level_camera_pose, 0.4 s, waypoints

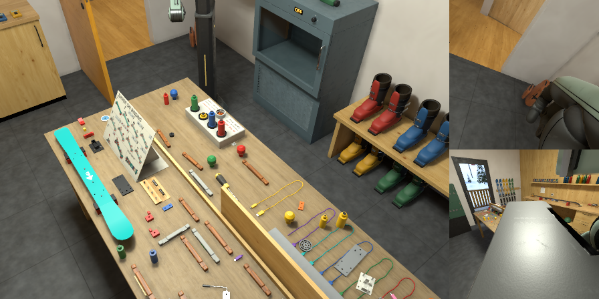R -394 1334 2879, 0 100 0, -19 0 98, 35, tips 20 19 135, 21 94 137, 8 53 90, -13 49 79. Base. Camera 2298, 0 71 71, 100 0 0
R401833970500600500481500598035t500500500i500500500m500500500r500500500 B500500500

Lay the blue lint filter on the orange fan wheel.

R402833970500600500481500598035m500500499 B603511627
